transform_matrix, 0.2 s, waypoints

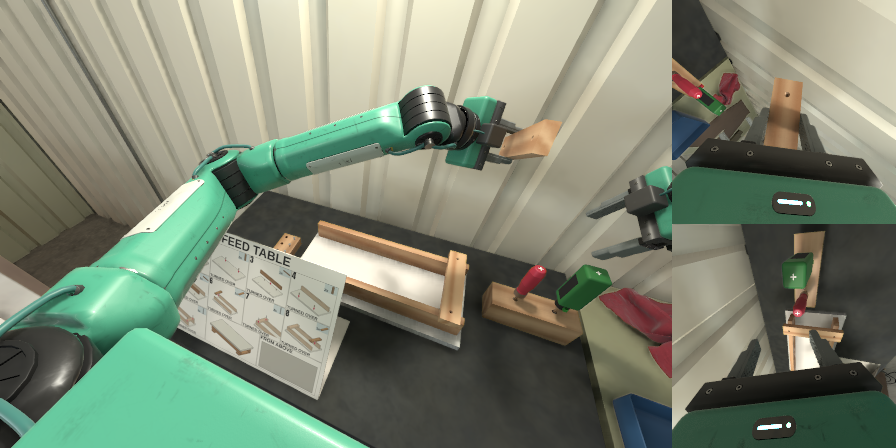R 620 -272 327, 29 26 -92, -94 -9 -33, 73. L 682 -86 428, 59 -73 -34, 49 -2 87, 43. Base. Head 23 44. Camera 132 31 667, 66 29 -69, 39 -92 0
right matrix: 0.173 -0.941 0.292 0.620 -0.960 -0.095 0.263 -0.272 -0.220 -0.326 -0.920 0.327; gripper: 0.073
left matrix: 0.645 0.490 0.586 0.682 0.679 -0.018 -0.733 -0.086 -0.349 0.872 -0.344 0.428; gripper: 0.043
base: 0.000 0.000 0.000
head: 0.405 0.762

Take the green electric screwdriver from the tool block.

right matrix: 0.100 -0.977 0.189 0.623 -0.985 -0.071 0.158 -0.294 -0.141 -0.202 -0.969 0.302
left matrix: 0.645 0.491 0.586 0.682 0.679 -0.016 -0.734 -0.086 -0.351 0.871 -0.344 0.428; gripper: 0.033
